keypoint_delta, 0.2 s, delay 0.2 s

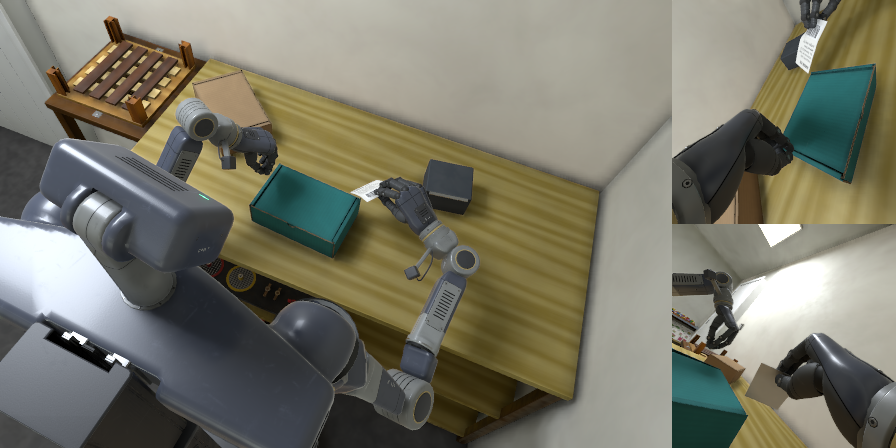R 161 881 636, -57 46 68, -29 -89 35, 0, tips 15 42 123, 20 52 125, 4 53 125, -12 48 120, -27 49 110. L -114 920 724, 5 100 2, -91 5 -41, 0, tips 15 -41 124, 21 -51 126, 4 -50 125, -13 -51 122, -28 -53 109. Base. Camera 1053, 6 85 53, 100 -7 0

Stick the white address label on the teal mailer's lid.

R423501553449499440445499434t503516494i499487494m500494497r500500500l500500500 L500500500t501496500i500503499m500500500r500500500l500500500 B500500500
